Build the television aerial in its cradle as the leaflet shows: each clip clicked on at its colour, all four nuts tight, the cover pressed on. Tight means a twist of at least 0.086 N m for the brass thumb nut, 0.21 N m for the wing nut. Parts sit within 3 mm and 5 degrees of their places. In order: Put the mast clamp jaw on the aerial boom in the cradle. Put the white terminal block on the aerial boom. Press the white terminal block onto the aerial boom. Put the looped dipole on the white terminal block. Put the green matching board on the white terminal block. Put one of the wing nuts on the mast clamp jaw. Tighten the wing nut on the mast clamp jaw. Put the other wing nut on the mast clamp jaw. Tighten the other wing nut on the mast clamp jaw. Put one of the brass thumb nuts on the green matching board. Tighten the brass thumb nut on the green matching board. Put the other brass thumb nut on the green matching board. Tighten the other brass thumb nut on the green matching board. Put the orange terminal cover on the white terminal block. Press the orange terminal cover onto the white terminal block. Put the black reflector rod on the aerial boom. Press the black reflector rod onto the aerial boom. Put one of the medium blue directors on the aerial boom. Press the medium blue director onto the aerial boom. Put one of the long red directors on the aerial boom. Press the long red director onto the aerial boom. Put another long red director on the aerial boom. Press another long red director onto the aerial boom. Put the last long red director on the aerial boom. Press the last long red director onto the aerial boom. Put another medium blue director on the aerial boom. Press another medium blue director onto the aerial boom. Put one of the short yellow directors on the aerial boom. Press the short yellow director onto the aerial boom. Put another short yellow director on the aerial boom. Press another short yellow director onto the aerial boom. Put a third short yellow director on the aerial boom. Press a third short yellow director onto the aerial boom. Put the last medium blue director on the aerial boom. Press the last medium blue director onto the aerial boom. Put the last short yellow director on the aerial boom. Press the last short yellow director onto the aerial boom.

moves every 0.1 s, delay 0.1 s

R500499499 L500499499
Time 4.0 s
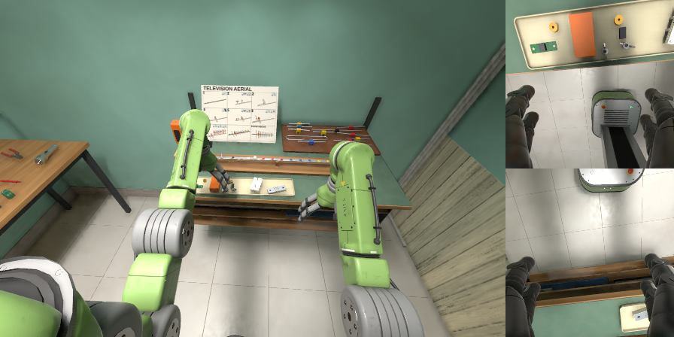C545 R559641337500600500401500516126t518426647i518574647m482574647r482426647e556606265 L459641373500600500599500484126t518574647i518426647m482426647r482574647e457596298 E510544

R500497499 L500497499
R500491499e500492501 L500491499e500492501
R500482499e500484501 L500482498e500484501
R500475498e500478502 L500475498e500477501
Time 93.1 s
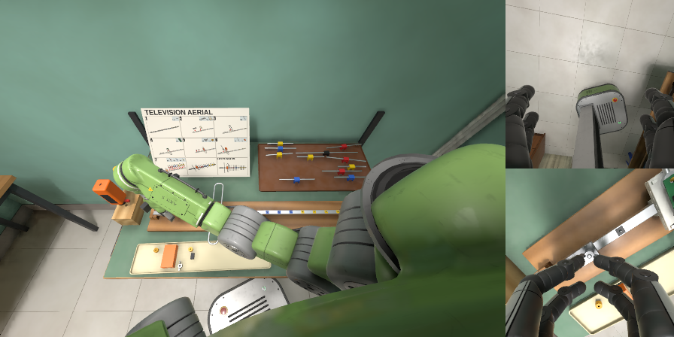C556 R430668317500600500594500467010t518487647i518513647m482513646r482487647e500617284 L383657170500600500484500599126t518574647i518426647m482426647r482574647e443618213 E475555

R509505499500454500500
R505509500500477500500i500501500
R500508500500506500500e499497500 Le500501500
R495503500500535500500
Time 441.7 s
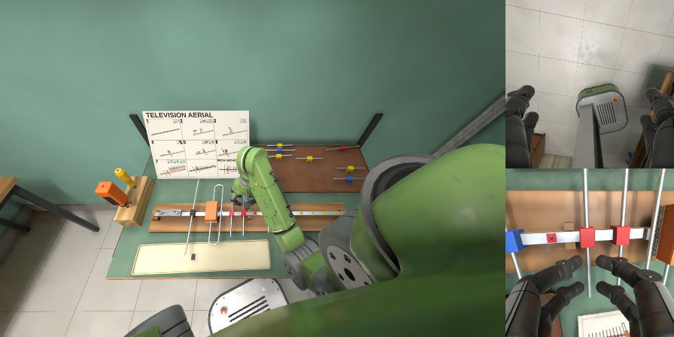C556 R494675333486599500401486499013t519486646i518515646m482515646r482486647e538644272 L383660170500600500484500599126t518574647i518426647m482426647r482574647e441626212 E475555

R500498494505501497500t500505500i500496500m500495500r500505500
R500498493506501497500t500505500i500496500m500495500r500505500
R500498493506500497500t500505500i500496500m500495500r500505500
R501498494505500497500t500504500i500495500m500495500r500505500
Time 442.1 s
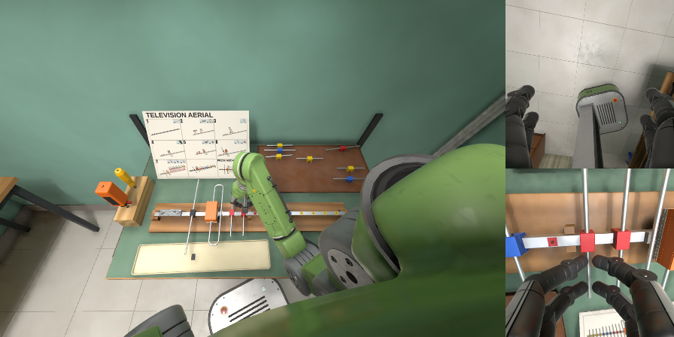C556 R494675331491599508400491498001t519493647i518510646m482509647r482492647e540645268 L383660170500600500484500599126t518574647i518426647m482426647r482574647e441626212 E475555

R500498494505500497500i500495500m500496500
R500499493506500497500t500502499i500497499m500497499r500504499
R500499493505501497500t500505498i500494497m500493497r500507497
R501499492505501497500t501511495i500486493m500485493r500515493
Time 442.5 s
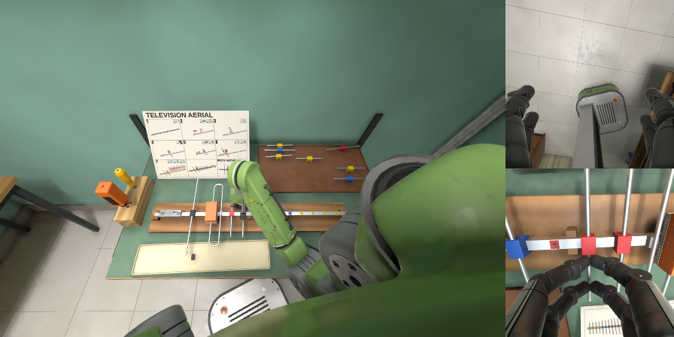C556 R494674329495598517400496498000t518494647i518507647m482507647r482493647e541645265 L383660170500600500484500599126t518574647i518426647m482426647r482574647e441626212 E475555

R500499492505500497500t501516492i500478488m500477487r500523487
R500500491505500497500t501518490i500476486m500475485r500525485
R500502492i500477487
R500504493m500476486
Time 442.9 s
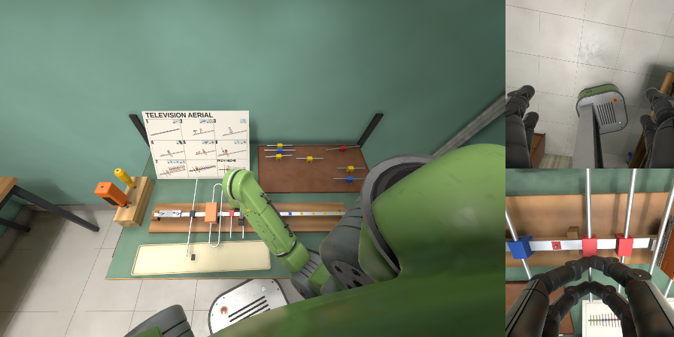C556 R494674327500597525400500498000t516495646i518505646m482505646r482495646e543646262 L383660170500600500484500599126t518574647i518426647m482426647r482574647e441626211 E475555

R500506494t503517491
R500508494
R500510494
R500511494
